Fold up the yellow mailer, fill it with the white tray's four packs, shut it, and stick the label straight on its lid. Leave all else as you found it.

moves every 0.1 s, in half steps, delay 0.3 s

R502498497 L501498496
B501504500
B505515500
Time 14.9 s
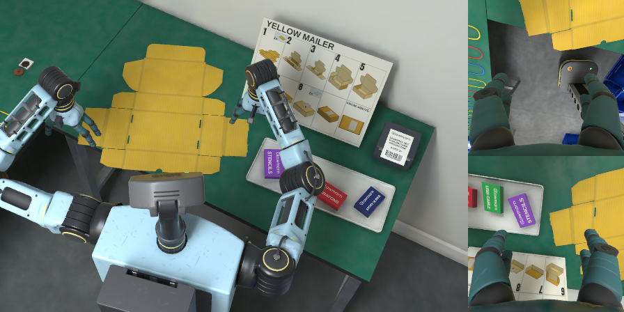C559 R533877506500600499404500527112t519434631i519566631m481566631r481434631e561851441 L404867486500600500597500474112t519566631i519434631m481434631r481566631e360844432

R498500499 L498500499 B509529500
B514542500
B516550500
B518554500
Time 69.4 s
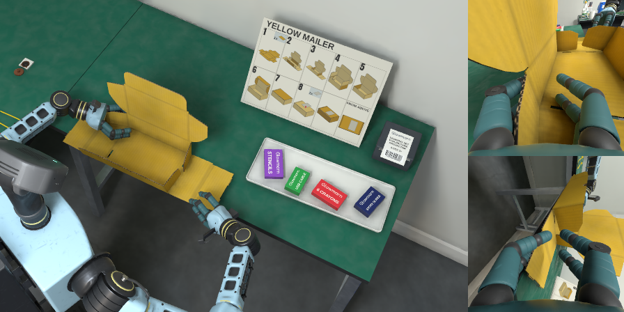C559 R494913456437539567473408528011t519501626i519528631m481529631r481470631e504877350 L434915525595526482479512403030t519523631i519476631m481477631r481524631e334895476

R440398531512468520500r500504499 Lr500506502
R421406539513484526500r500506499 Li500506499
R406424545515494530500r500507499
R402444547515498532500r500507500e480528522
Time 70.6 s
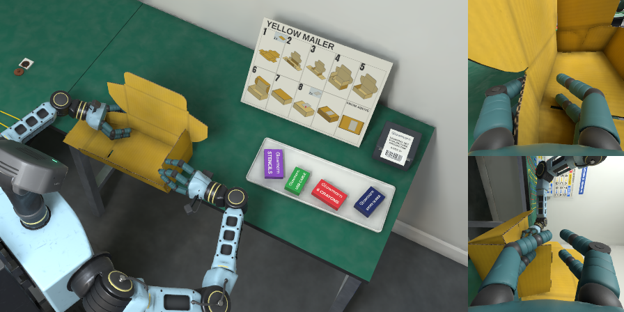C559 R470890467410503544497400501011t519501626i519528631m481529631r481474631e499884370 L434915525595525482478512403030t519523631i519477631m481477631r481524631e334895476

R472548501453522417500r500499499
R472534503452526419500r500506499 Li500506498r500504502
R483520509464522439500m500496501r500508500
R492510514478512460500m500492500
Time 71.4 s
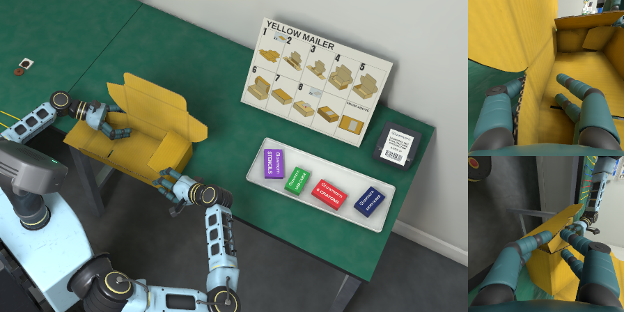C559 R468906467433558546452419533011t519501626i519528631m481532632r481469631e508872366 L434915525595525482478512403031t519523631i519476631m481477631r481523631e334896476

R490500523459480432500m500489498
R485504516457484423500t500500501m500493499e483414622
R483514515452488412500t499500501m500498500
R483524512456496404500m500506502 Lr500504502
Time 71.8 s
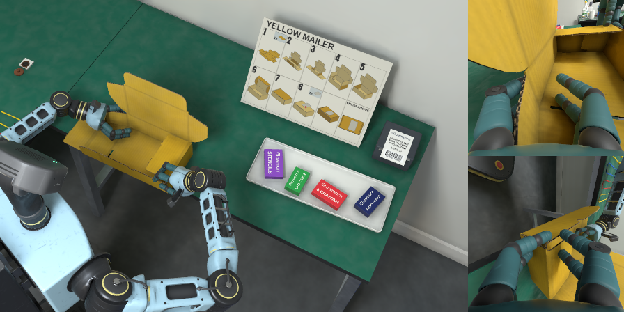C559 R467906471445577532433436538011t519501626i519528631m481525630r481470631e508865380 L434915525595525482479512403030t519523631i519477631m481477631r481524631e334896476

R489538504488504409500i500500501m500511502
R494546495522508423500t500500499m500513501
R498538493534504450500t501500498m500513501
R498524493t501500499m500509501
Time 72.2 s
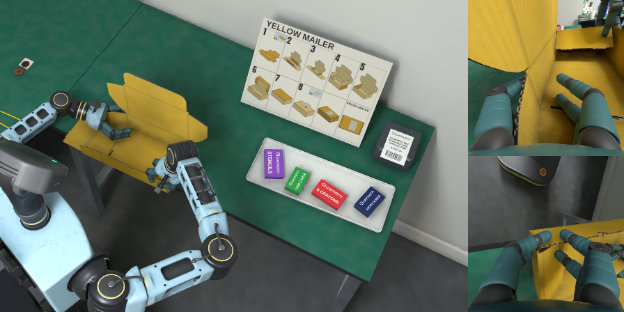C559 R465909472489599509411487544011t518501627i519528631m481526631r481470631e503853398 L434915525595525482479512403030t519523631i519477631m481477631r481524631e334896476

Rm500501501 Lr500503502
Ri500500499m500493500
Rm500493500
hold
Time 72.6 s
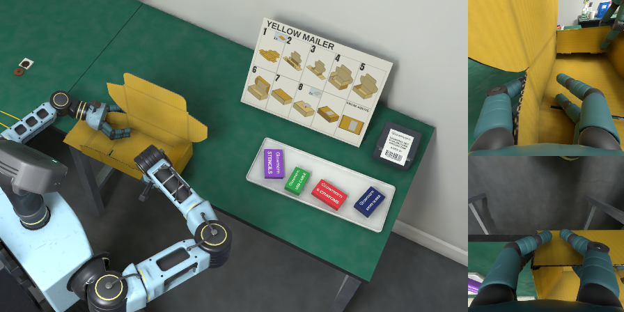C559 R465914471510597523410499544011t519501626i519528632m481539632r481470631e504852397 L434915525595525482479512403030t519523631i519477631m481477631r481524631e334896476

hold
R502506501501500498500t500489504i500497500m500500499r500503500 Lr500503501
R502508501t500488505i500488500r500512500
R503510500502500497500
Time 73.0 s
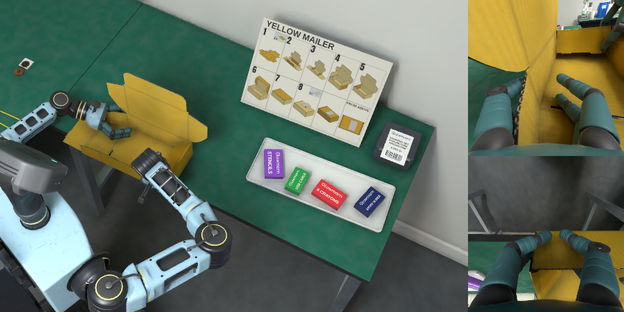C559 R465914471511597523410500544011t519501626i519528631m481536632r481470631e504852397 L434915525595525482478512403030t519523631i519477631m481477631r481524631e334896476

R506510499i500488500r500508500 Li500506498r500502501
R507512498504500498500t500501500i500499499m500496500r500503499
R507512498t500508496i500491496m500484498r500513495
R507510498503500500500t500515492i500481490m500472494r500524490
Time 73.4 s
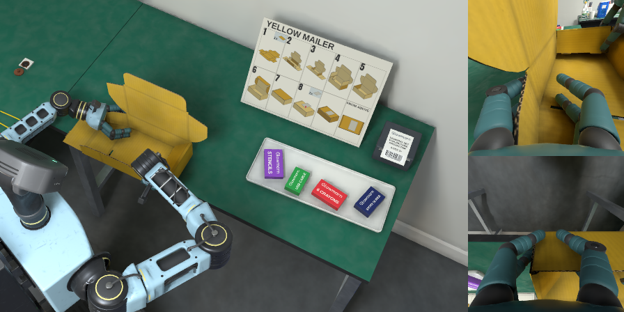C559 R465915471512596524410500544013t519490631i519519631m481538631r481476632e504852397 L434915525595525482478512403030t519523631i519477631m481477631r481524631e334896476

R510508497503500500500t500519489i500473485m500464489r500532484
R507506498503500500500t500513492i500479488r500529486
R504504498504498498500t500510497i500486494m500487496r500520492
R504504498t500503500i500496499m500498500r500510497
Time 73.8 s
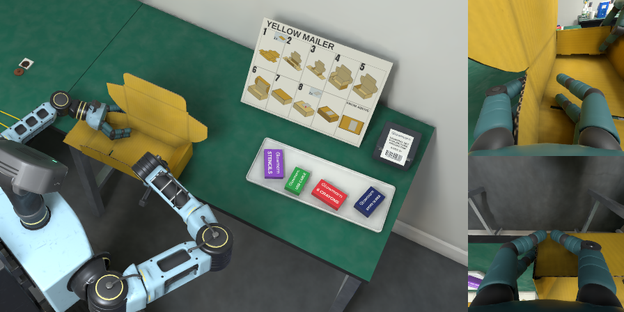C559 R466916471513596526410500545000t519498627i519509627m481525630r481482629e504853396 L434915525595525482478512403030t519523631i519477631m481477631r481523631e334896476

R507504498t500496503i500506502m500508502r500500501
R507504498501500498500t500495502i500506502m500508502r500499501
hold
Rt500501499i500498499m500497500r500504499 Li500506499
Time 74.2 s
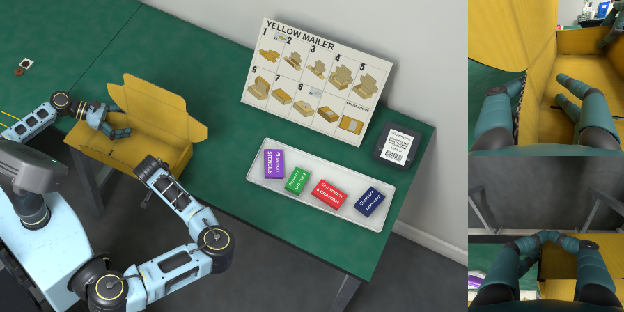C559 R467916470514595528410500544000t519498628i519510628m481521629r481485629e505853394 L434915525595525482478512403030t519523631i519477631m481477631r481523631e334896476

R502502501t500511495i500484493m500482495r500517493
Rt500518489i500473485m500469488r500527485
Rt500515491i500477487m500471489r500524486 Lr500502502
Rt500508495i500486493m500483494r500516492
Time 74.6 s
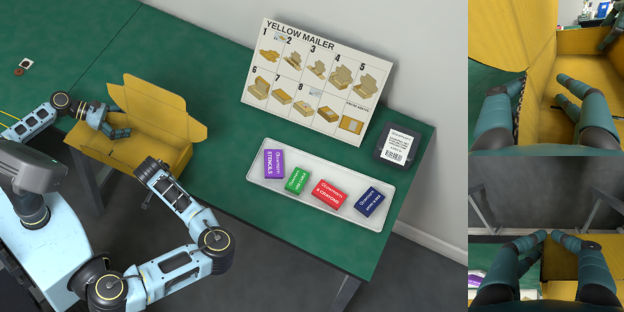C559 R468916470515595528410500544000t519497628i519511628m481527630r481487629e505853394 L434915525595525482479512403030t519523631i519477631m481477631r481523631e334896476

Rt500501499i500496498m500494498r500506497 Lr500501502
Rt500495502i500506502m500505501r500496501
Rt500494502i500507502m500506501r500496501
Rm500505501
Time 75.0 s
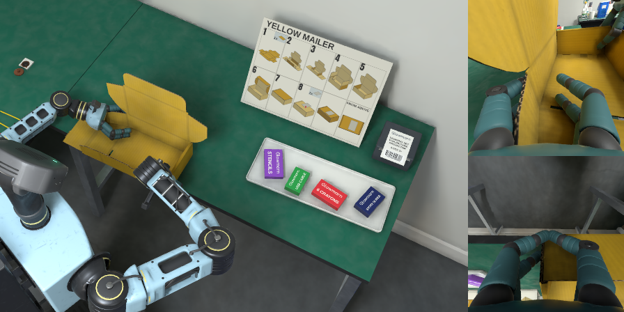C559 R468917470514595528410500544000t519498627i519510627m481523629r481488629e505853394 L434915525595525482478512403030t519523631i519477631m481477631r481523631e334896476

Rt500503499i500496498m500494499r500506498 Lr500502501
Rt500513494i500482492m500479494r500519492
Rt500518490i500473486m500470489r500527486
Ri500478488
